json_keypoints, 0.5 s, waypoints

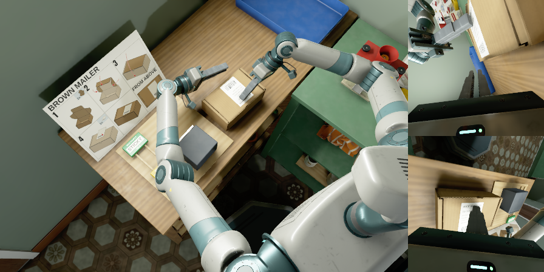R 570 -190 943, 3 56 -83, -18 82 55, 0. L 705 -195 970, -7 -98 -20, 23 18 -96, 12. Base. Camera 187 300 2069, 28 -22 -93, -60 -80 1
{"right": {"points": [566.2, -257.1, 1042.2, 571.5, -198.4, 937.2, 568.0, -182.0, 948.1]}, "left": {"points": [713.1, -77.9, 994.5, 708.5, -192.1, 954.7, 701.3, -198.0, 985.4]}, "base": [0.0, 0.0, 0.000]}

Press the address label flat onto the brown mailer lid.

{"right": {"points": [566.5, -255.7, 1036.9, 571.8, -197.6, 931.5, 568.3, -181.1, 942.4]}, "left": {"points": [662.7, -49.2, 1036.8, 669.7, -145.7, 964.2, 667.7, -160.1, 988.9]}, "base": [0.2, 0.0, 0.000]}
